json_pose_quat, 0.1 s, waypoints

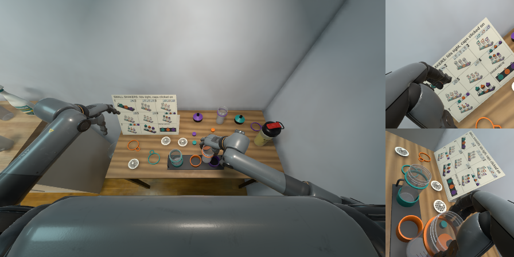R 390 -88 1004, 1 -1 -100, 64 77 0, 59, tips 17 8 124, 27 85 125, 6 84 125, -13 42 57. L 468 390 1154, -1 0 -100, -100 9 1, 96, tips 17 13 122, 29 -106 123, 6 -107 125, -18 -107 121. Base. Head 0 58. Camera 119 0 1655, 53 0 -85, 0 -100 0
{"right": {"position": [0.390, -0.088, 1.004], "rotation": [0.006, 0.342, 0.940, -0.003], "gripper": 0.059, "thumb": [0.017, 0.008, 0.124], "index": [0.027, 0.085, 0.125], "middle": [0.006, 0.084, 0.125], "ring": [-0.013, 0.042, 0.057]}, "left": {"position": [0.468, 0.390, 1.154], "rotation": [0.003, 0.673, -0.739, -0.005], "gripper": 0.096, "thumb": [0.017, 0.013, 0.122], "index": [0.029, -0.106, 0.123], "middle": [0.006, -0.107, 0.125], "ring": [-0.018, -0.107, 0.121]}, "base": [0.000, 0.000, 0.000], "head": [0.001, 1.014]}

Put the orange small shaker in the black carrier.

{"right": {"position": [0.389, -0.025, 0.996], "rotation": [0.006, 0.264, 0.965, -0.002], "gripper": 0.045, "thumb": [0.019, 0.025, 0.123], "index": [0.026, 0.076, 0.124], "middle": [0.006, 0.076, 0.124]}, "left": {"position": [0.469, 0.390, 1.154], "rotation": [-0.001, 0.674, -0.739, -0.005]}, "head": [-0.009, 1.009]}
